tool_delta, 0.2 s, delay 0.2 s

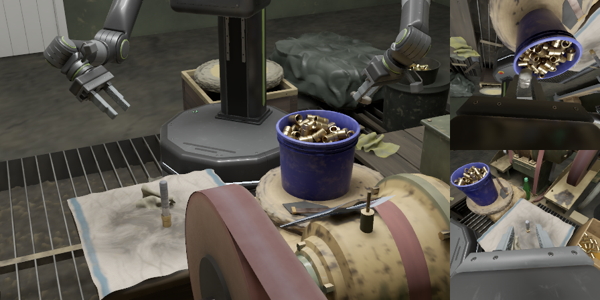R -291 602 1450, 69 64 -33, -43 0 -90, 46. L 345 617 1533, -45 79 41, -79 -14 -60, 25. Camera 1175, -2 45 89, 100 3 0

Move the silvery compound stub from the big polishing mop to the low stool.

R500500500 L500616522482485498475
